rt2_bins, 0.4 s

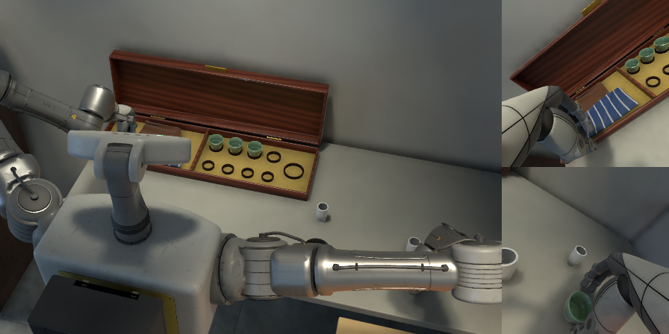R 421 -586 47, 0 1 -100, 94 -33 0, 61, tips 12 12 134, 26 89 136, 7 89 135, -11 43 71. L 610 284 163, -9 0 -100, -100 -1 9, 9, tips 17 -38 135, 24 -63 135, 6 -63 136, -11 -64 132. Base. Camera -555 -356 1382, 68 16 -72, 24 -97 2

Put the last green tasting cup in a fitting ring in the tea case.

0 128 128 120 128 128 128 105 128 128 128 128 128 128 128 128 128 128 128 128 128 128 128 128 128 128 233 128 128 128 128 128 128 128 128 128 128 128 128 128 128 128
